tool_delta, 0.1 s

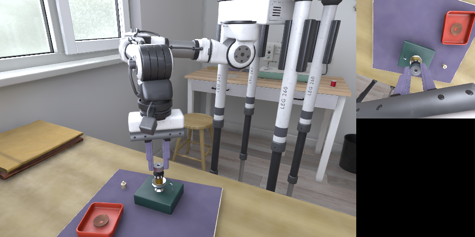R -46 290 437, 0 100 1, -99 1 -17, 22. Camera 399, 0 38 92, 100 0 0

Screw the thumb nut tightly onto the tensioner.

R500500504500500500494
